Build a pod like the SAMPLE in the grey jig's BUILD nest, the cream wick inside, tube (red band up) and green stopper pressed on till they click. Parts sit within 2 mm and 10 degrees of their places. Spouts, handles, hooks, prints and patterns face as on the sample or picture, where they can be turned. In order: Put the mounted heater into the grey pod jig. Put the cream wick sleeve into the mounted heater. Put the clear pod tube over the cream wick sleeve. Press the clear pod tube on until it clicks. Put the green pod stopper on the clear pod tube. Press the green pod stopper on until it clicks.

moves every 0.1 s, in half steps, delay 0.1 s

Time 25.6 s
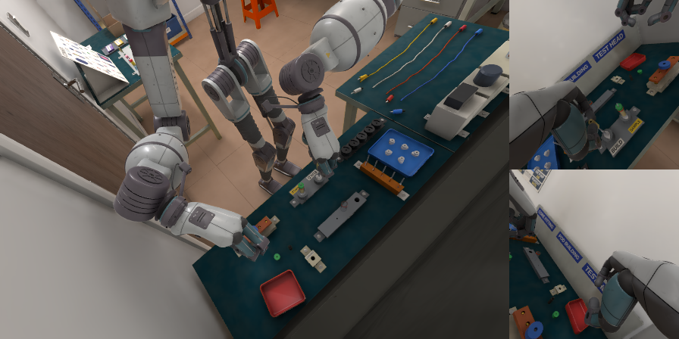C556 R466626283529592473586463466014t524534633i526582635m508554593e390637396 L512646340502600495464505593000t524456633i527430635m509444579e582584451

L500530500e495514504
L500528500
L500524500
L500524500
L500524500
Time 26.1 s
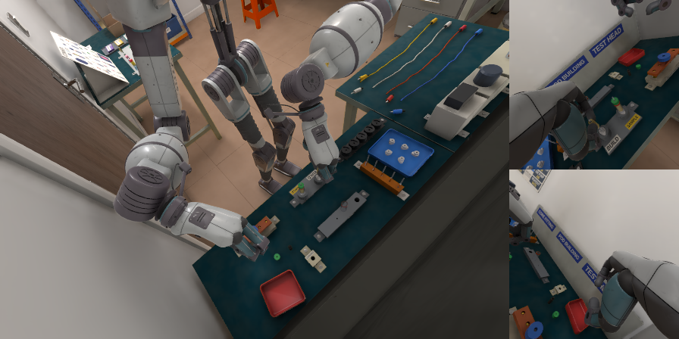C556 R466627283529592473586463466014t524534633i526583635m508554593e390637396 L512653340502600495463505593000t524456633i527430635m509444579e581587452

L500522500
L500520500
L500518500
L500516500e498502501
L500512500
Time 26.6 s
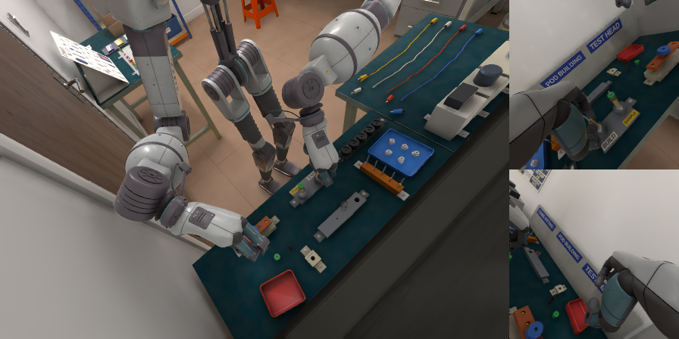C556 R466626283529592473586463466014t524534633i526582635m508554593e390637396 L512658340502600495464505593000t524456632i527430635m509444579e579589453

hold
hold
hold
Lt503490496m500500499
L500506500t501495498i501505498
L500502500t499500500i500501500m500500501
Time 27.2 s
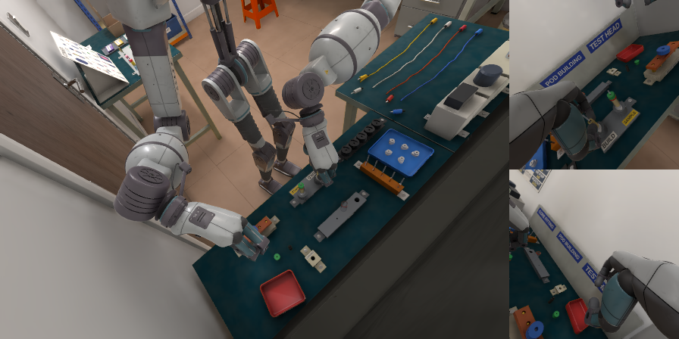C556 R466627283529592473586463466014t524534633i526583635m508554593e390637396 L512658340502600495464505593000t524457632i527430635m509444579e579589453

Lt500501500i500499500m500500501
Lt500501500
Li500499500
Lt500502500i499498500
Lt500506501i499493500m500500501
Lt500511501i498487500m500501506
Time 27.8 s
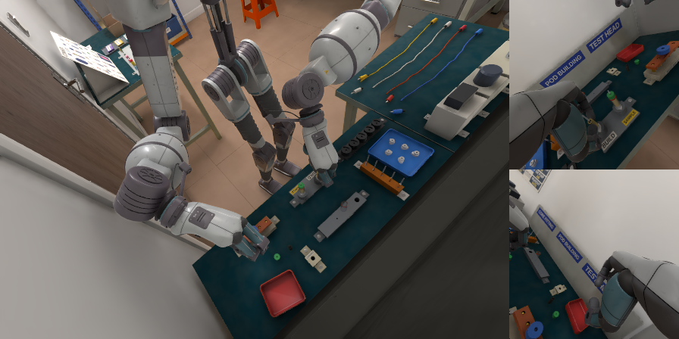C556 R466627283529592473586463466014t524534633i526583635m508554593e390637396 L512658341502600495463505593005t524460632i527426635m509444580e579589453

Lt501508501i499490500m500502509
Lt500503500i499496500m500501509
Lt500499500m500500507
Lt500498500
hold
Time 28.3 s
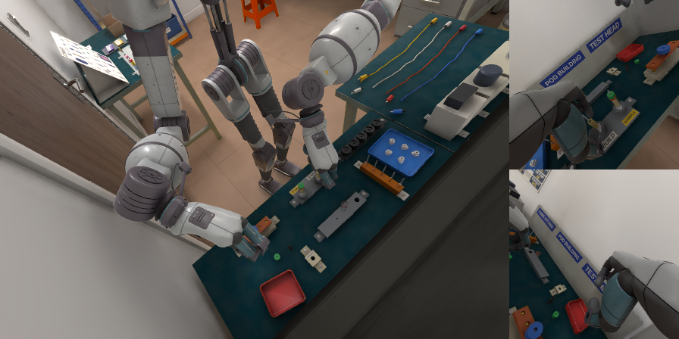C556 R466627283529592473586463466014t524534633i526582635m508554593e390637396 L512658340502600495463505593014t524466633i526418635m509446592e579589453

Lm500500501
L500498500
L500488500
L500472500
L500448500e514476493
L502428499e519464487
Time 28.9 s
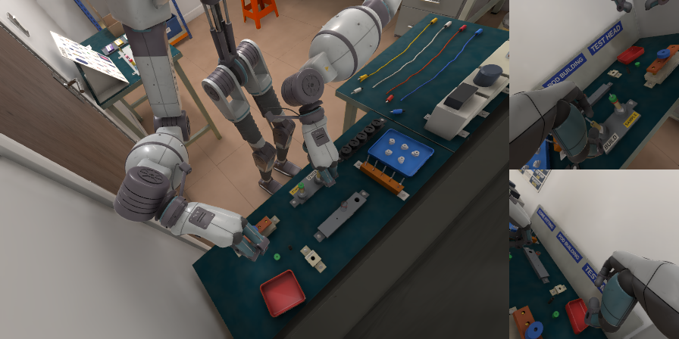C556 R466627283529592473586463466014t524534633i526582635m508554593e390637396 L512654340502600495464505593013t524466633i526418635m509446592e580588453

L508418487500498500500e517460481
L516426469500496500500e510462473
L528464441499494498500e497476467
L541504419497492499500e485492463
L544534414497492499500e476506464
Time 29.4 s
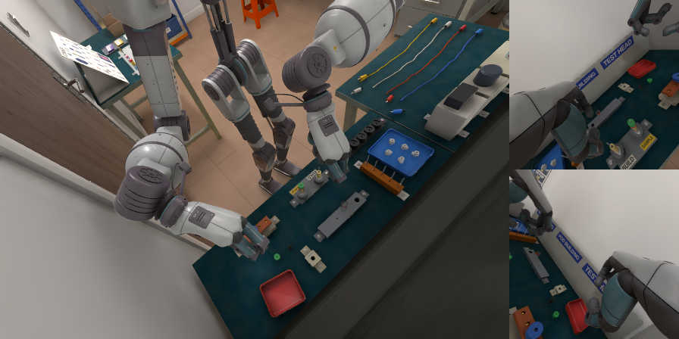C556 R466626283529592473586463466014t524534633i526582635m508554593e390637396 L517639331503600494460506592014t524466633i526418635m509446592e583579447

L541544419495494498500e473512467
L532552440495494498500e474518475
L519554464
L510546481
L504530492
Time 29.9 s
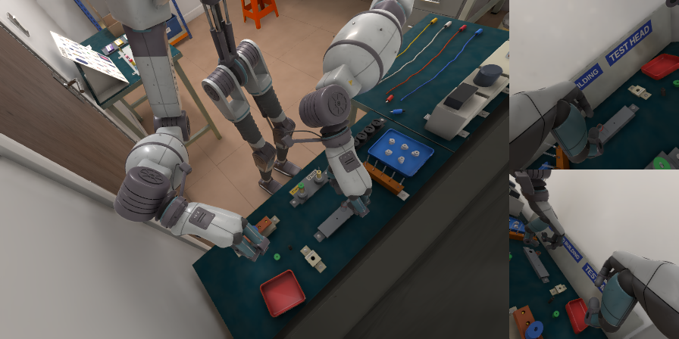C556 R466627283529592474586463466014t524534633i526583635m508554593e390637396 L526651315504600493456508589014t524466633i526418635m509446592e576582439

L500518500
hold
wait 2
L500500500
hold
hold
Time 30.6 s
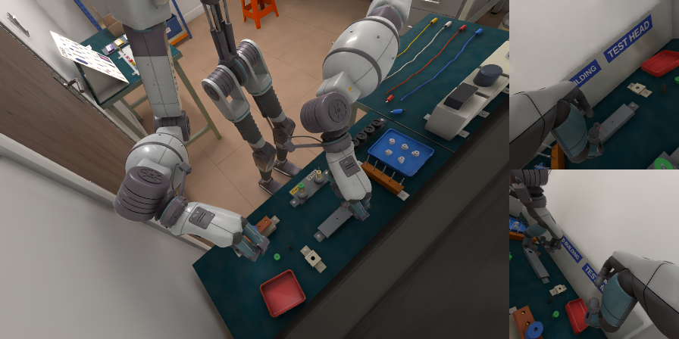C556 R466627283529592473586463466014t524534633i526582635m508554593e390637396 L526654315504600492456509589014t524466633i526418635m509446592e575585439

L500510500
L500522500
L500526500
L502522499
L502514499
hold
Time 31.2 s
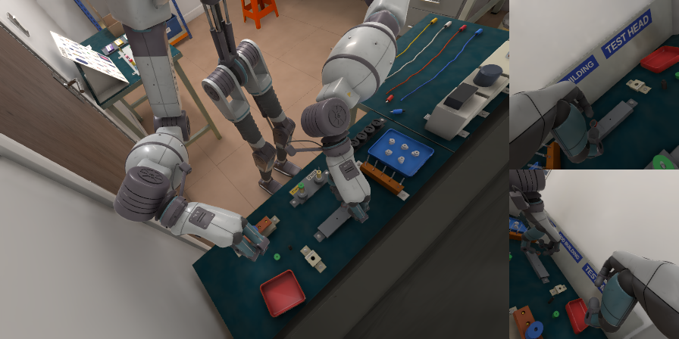C556 R466627283529592473586463466014t524534633i526583635m508554593e390637396 L526659315504600492456509589014t524466633i526418635m509446592e573587440

hold
Lt500499500i500501500
Lt500496500i500504501
hold
Li500505500
Lt500498500i501505500
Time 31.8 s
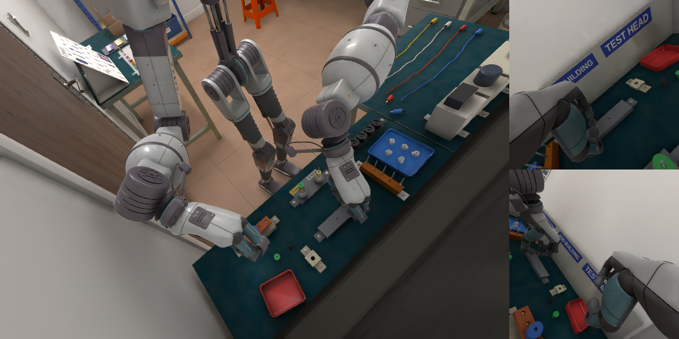C556 R466627283529592473586463466014t524534633i526582635m508554593e390637396 L526659315504600492456509589009t524463633i526421636m509446592e573587440

Li501505500
Lt500498500i501505500
Lt500497500i500505500
Lt500500499i500501499
Lt500498498i500502498m500500498
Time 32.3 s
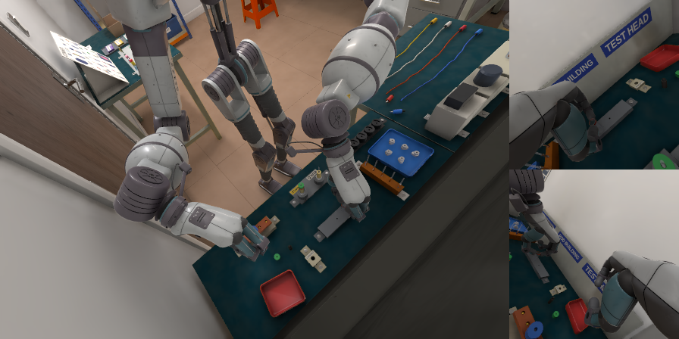C556 R466627283529592473586463466014t524534633i526582635m508554593e390637396 L526659315504600492456509589004t524461634i527427636m509446592e573587440

Lt501496498i501504497m500501496
hold
Lt501495498i501505498m500500496
Lm500500496
Lm500500496
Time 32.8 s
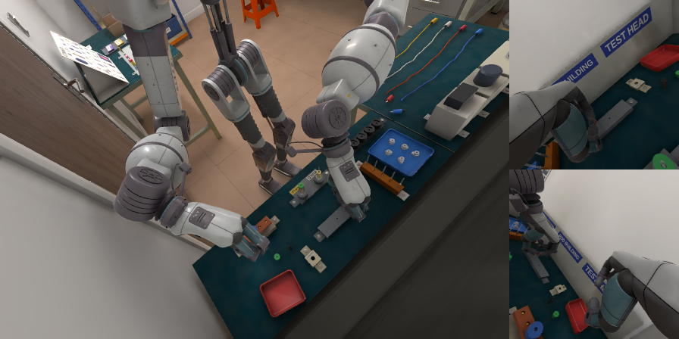C556 R466627283529592473586463466014t524534633i526582635m508554593e390637396 L526659315504600492456509589003t524460633i527428635m509446588e573587440

Lt501495499m500500496
Lm500500496
L498498501e503492497
L498488501m500499497
L500472500
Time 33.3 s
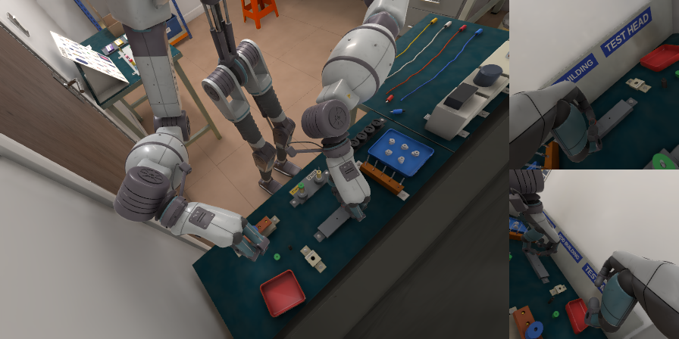C556 R466627283529592473586463466014t524534633i526583635m508554593e390637396 L526659315504600492456509589002t524460633i527428635m509446582e573587440

L499448503
L497428510m500499498e521468499
L484422533e526468508
L470432558e526480520
L460454578e523494530
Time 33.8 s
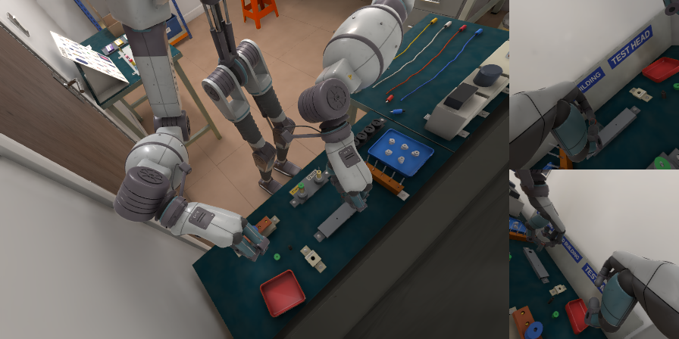C556 R466627283529592473586463466014t524534633i526583635m508554593e390637396 L525644318505600492456510589003t524460633i527428635m509444579e578581441

L456470586e518502532
L461486580e511508530
L467494563e506510523
L480506539
L488516521
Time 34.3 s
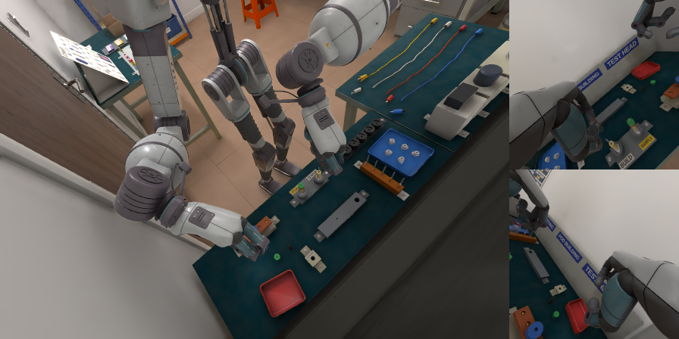C556 R466627283529592473586463466014t524534633i526583635m508554593e390637396 L514636338504600491456510589003t524460633i527428635m509444578e582581449

hold
hold
L500500500
hold
hold
hold
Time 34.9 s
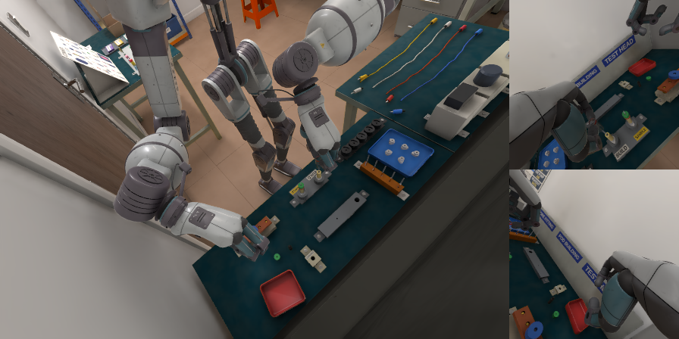C556 R466627283529592473586463466014t524534633i526583635m508554593e390637396 L513639340504600492456509589003t524460633i527428635m509444578e582583450

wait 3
L500510500504500499500
L500520500508500497500
L500534500
L500540500504500499500e491512499
L501534502e494510502
L500522500e496506501
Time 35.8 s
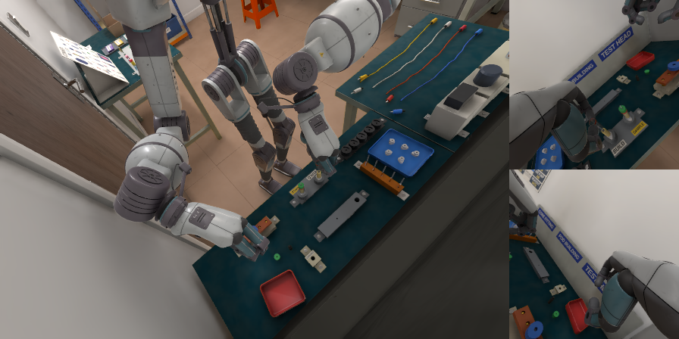C556 R466627283529592474586463466014t524534633i526582635m508554593e390637396 L513645341506600496456506590003t524460633i527428635m509444578e580585449

L500522500e497508503
L500524500e496510506
L500528500e494512506
L500528500e494512506
L500524500e495512504
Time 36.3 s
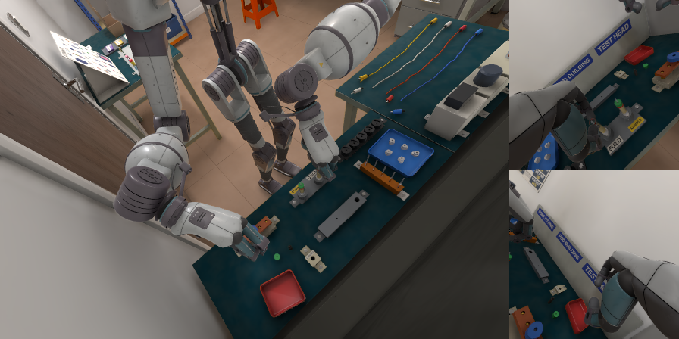C556 R466626283529592473586463466014t524534633i526583635m508554593e390637396 L513651341506600496456506590003t524460633i527428635m509444578e579587450

L500516500e499508503
L500508500e499502503
Le501500502
hold
hold
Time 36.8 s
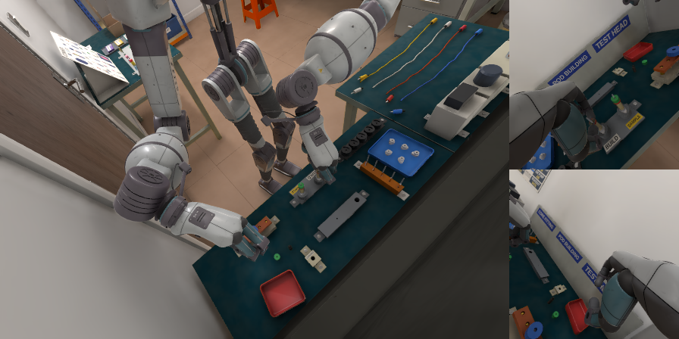C556 R466626283529592473586463466014t524534633i526583635m508554593e390637396 L513655341506600496456506590003t524460633i527428635m509444578e578589450

hold
Lt501491496i501508497m500500501
Lt501487494i502512495
Lt501487494
L500502500t502486494i502512494
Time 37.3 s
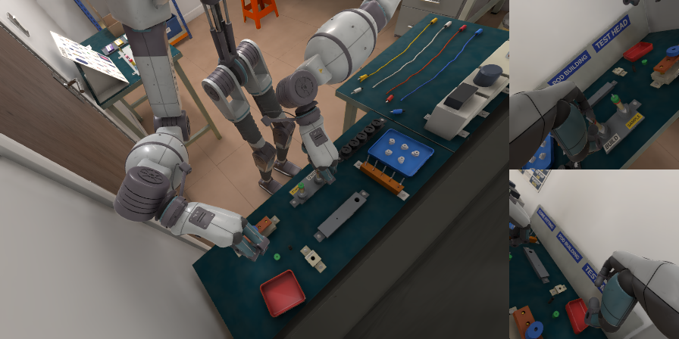C556 R466627283529592473586463466014t524534633i526582635m508554593e390637396 L513655341506600496456506590002t524459632i527428635m509444579e578589450

L500506500
L500510500
L500516500
L500520500
L500524500500500500500
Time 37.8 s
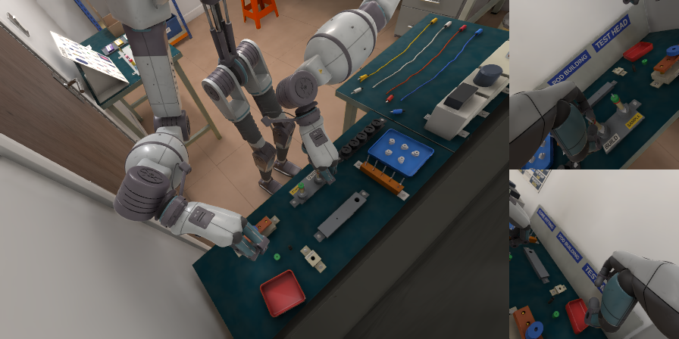C556 R466626283529592473586463466014t524534633i526583635m508554593e390637396 L513656341506600496456506590002t524459632i527428634m509444579e578589450

L500526500
hold
hold
hold
L501516502t502491498i502509497
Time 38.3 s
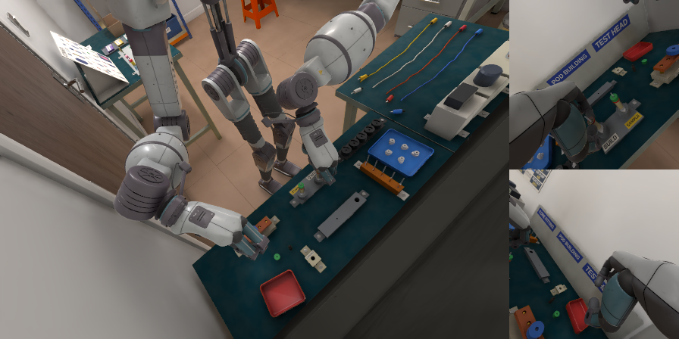C556 R466627283529592473586463466014t524534633i526583635m508554593e390637396 L513657341505600495456506590002t523459631i527428634m509444579e577590451

L501510502t500498500i500502500
L500506500t500501500i500500501
L500502500i499499500e501494496
Lt501501500i500499500
Lt501501500i500499500
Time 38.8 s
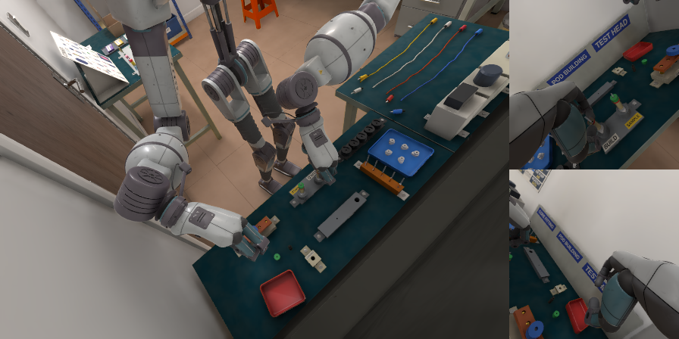C556 R466627283529592474586463466014t524534633i526582635m508554593e390637396 L513656341505600496456506590004t522460631i527427634m509444579e578590451

Lt500504501i499496500
L500502500t501508501i499491501m500501505
Lt501507502i499491501m500502509
Lt501502501i499495501m500502509
Lt501498501m500500507
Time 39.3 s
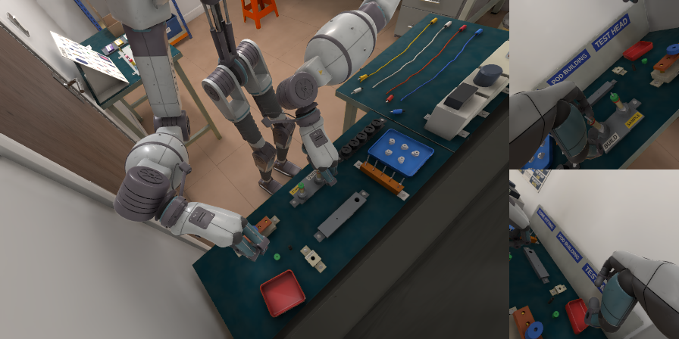C556 R466626283529592473586463466014t524534633i526582635m508554593e390637396 L513657341506600496456506590015t524467632i526419634m509446584e578589450

Lm500499505
hold
hold
L500494500t500498500i501503500m500500501
L498486501499500503500t500500499i500501500
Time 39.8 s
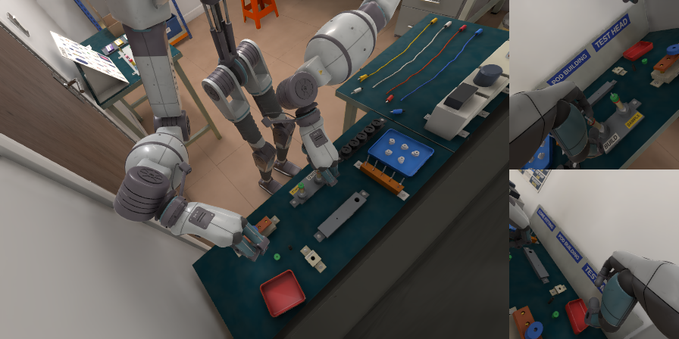C556 R466626283529592473586463466014t524534633i526583635m508554593e390637396 L513656341506600496456506590014t524465633i526417635m509446592e578589450

L498480501497500503500t500496498i501505498m500500498
L499480503t500499500i500502500m499500500
L499482503499500503500i500501500
L498486501499500503500t500495499i500505499m500500498
Lt500499501i500501501m500500501
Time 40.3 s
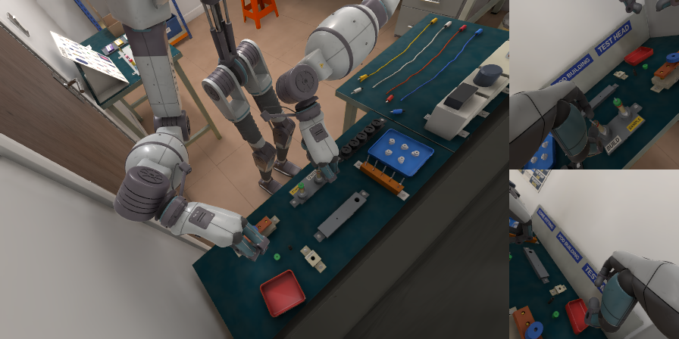C556 R466626283529592473586463466014t524534633i526583635m508554593e390637396 L513652341504600494456507590009t524463633i526421634m508446592e579588452

L500498500t500498500i500502500m500500501
Lt500501501i500498501m500500502
hold
Lt500500501i500501501
Lt500496500i500504500
Lt499495500i500505500
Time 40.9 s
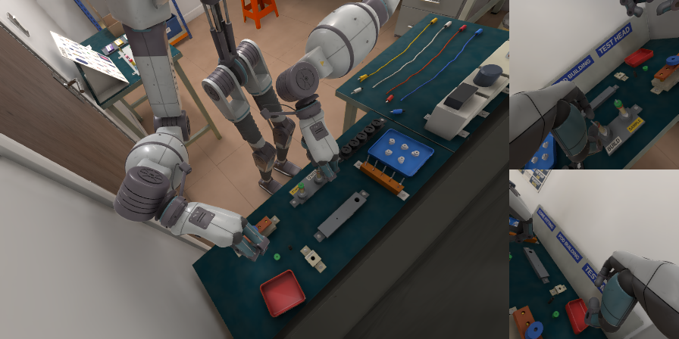C556 R466627283529592473586463466014t524534633i526583635m508554593e390637396 L513651341503600494456507589005t525460633i527424635m508446593e579588452

Lt500495500i501505500
Lt500497500
Lt500497500i500502500
Lt500500499i500502499m500500499
Lt500501500i500501500m500499500
Lt500501500m500499500
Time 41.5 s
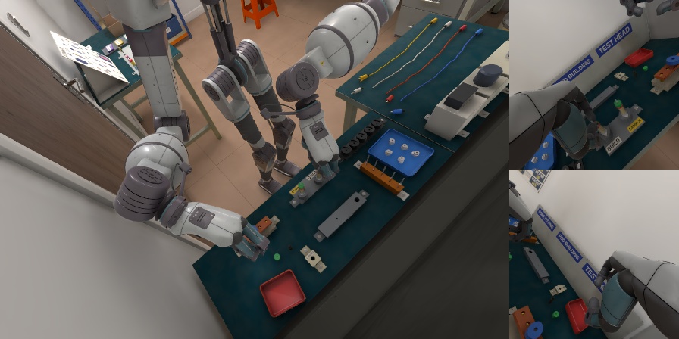C556 R466627283529592473586463466014t524534633i526582635m508554593e390637396 L513651341503600494456507589000t524455633i527430635m508446592e579588452

Lt500498500i500501500m500500498
Lt500499500i499500500m500501500
Lt500498499i500502499m500501499
Lt500499500i500499500m500500502
hold
L500504500i500499501
L500510500
L500514500e499500498
L500512500
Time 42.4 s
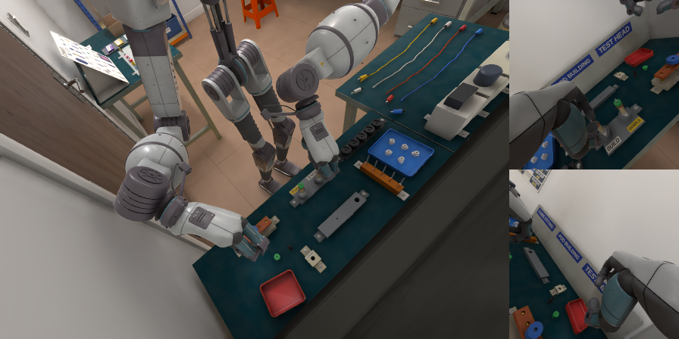C556 R466627283529592473586463466014t524534633i526583635m508554593e390637396 L513652341503600494456507589000t524454633i527429636m508446593e579589452

L500516500
L500522500
L501524502t500501501
L501528502t501500501i500500501m500500499
Li500501501m500500496
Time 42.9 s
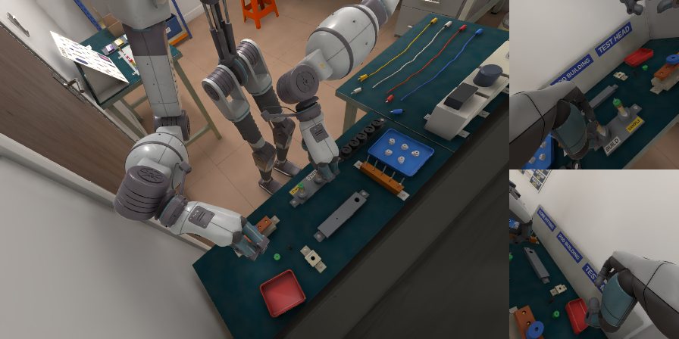C556 R465627283529592473586463466014t524534633i526583635m508554593e390637396 L512652341503600493456508589000t524454631i528430634m508446593e579589452

hold
Lm500500496
Lm500500496
hold
hold
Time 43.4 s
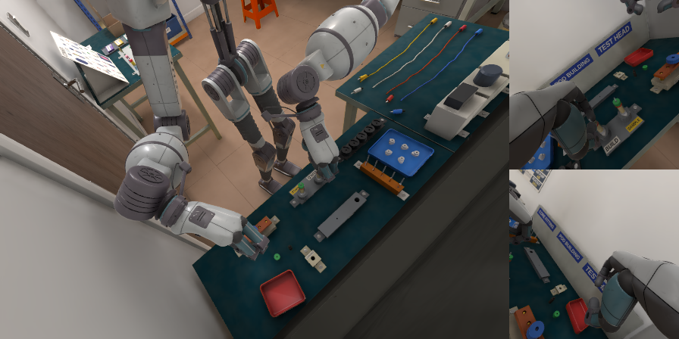C556 R466627283529592473586463466014t524534633i526583635m508554593e390637396 L512653341503600493456507589000t523454631i528430633m509445588e579589452

L501516502t501501502i500499502
L501510502t501506502i499495502m500500503
L500504500t501511504i498489502m500500506
L500498500t501512502i498488502m500500506
Lt500512503i498491501
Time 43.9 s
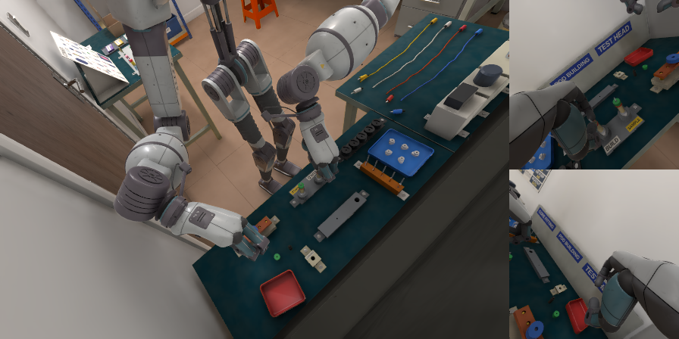C556 R466627283529592473586463466014t524534633i526583635m508554593e390637396 L513653341503600494456507589000t524456631i527426634m509446589e579589452

Lt500510502
Lt500507502i500499500
hold
Lt500499500
Lt500497499
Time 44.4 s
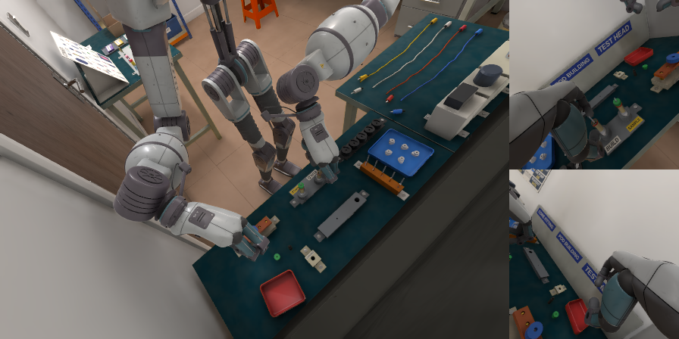C556 R466626283529592473586463466014t524534633i526583635m508554593e390637396 L513652341503600494456507589019t524470634i526417635m509446593e579589452

Lt500496499
hold
hold
R503514501501500504500 L500486500
R506526500503500508500 L500470500e511482494
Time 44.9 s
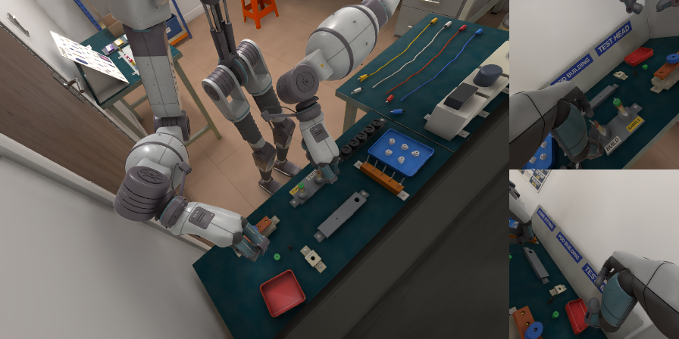C556 R466627283528592474587464466014t524534633i526583635m508554593e390637396 L512651341503600494456507590015t524466633i526417635m509446593e579588452

R513540500502498512500 L501444502e516470490
R515552501504498516500 L508426504499502498500e521464494
R515558501504498518500 L539432514494508496500e539458526
R517558500505498520500 L573452525488514491500e556454563
R517556500505498520500 L597468533485516488500e561454593
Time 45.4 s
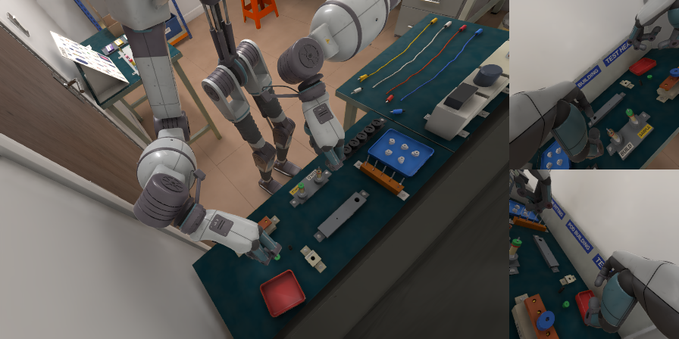C556 R469641283516596477591477466014t524534633i526583635m508554593e391637394 L520636343507599489461513591015t524466633i526417635m509446593e588578457

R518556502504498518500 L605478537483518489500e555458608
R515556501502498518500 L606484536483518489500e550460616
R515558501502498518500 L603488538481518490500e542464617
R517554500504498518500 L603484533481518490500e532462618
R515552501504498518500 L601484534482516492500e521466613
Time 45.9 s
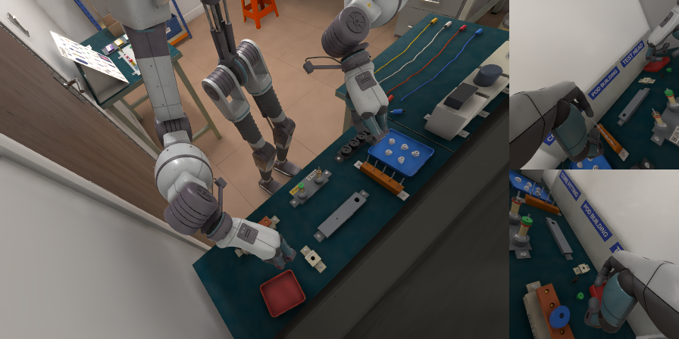C556 R472655283501598480594492467014t524534633i526583635m508554593e393637391 L546631351514595473477529593015t524466633i526417635m509446593e598570480

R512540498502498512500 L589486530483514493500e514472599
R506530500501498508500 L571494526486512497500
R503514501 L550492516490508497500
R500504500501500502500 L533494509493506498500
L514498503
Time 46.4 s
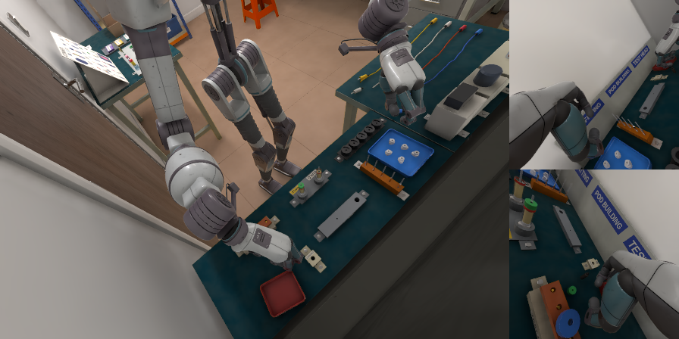C556 R474662283493598482595501468014t524534633i526583635m508554593e394637389 L565627357515591460489541590014t524466633i526417635m509446593e602563504

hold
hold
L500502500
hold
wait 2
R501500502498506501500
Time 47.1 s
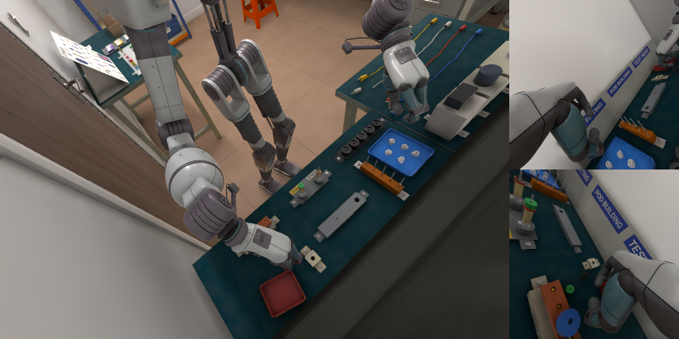C556 R474663283493598482595501468014t524534633i526583635m508554593e395637389 L566627358515590459490542590014t524466633i526417635m509446593e602563506

R499498504498516501500
R500496511498530501500
R501496515496542501500e508506533
R502496516495550504500e483498523
R500496517493556505500e476494511
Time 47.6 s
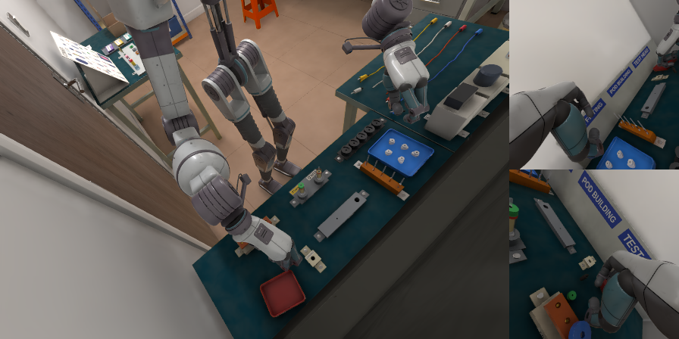C556 R474662285487598483584501445014t524534633i526583635m508554593e398639395 L566627358515590459490542590014t524466633i526417635m509446593e602563506

R502496516493558505500e493500509
R502496518496558506500e511504507
R504496518496558506500e512502492
R502496518496558508500e526504489
R498500518499558509500e538508487
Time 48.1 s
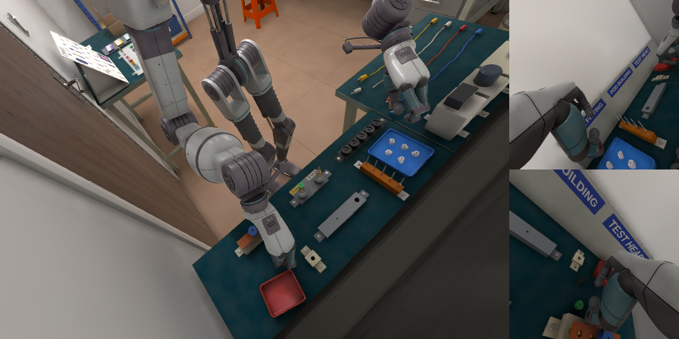C556 R473661289475596489544501410012t524536632i526583635m508554593e397639396 L566627357515590459490542590014t524466633i526417635m509446593e602562506

R500498517498558507500t500495501e542506481
R500500517499558509500t500495502e535502468
R499500515499558509500t500494502e553504475
R497502516501558508500e573510491
R499502515503558508500t500496501
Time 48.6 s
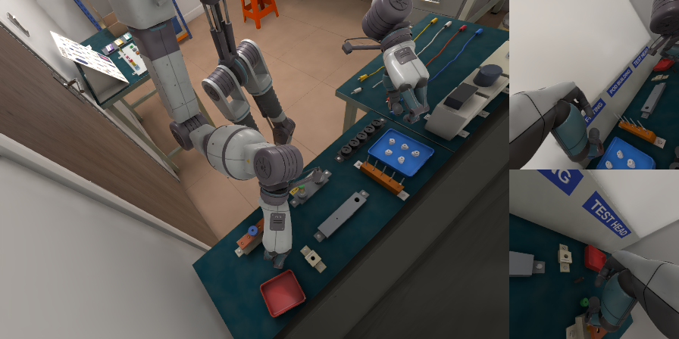C556 R472660294467594506486501401015t524533634i526583635m508554593e412641391 L566627357515590459490542590014t524466633i526417635m509446593e602563506

R498502513503558509500t500499500
R500502513503556509500t500502499
R500508511503548508500e583500506
R499510509504540505500e592500525
R498512507504526505500t500501500e577498526
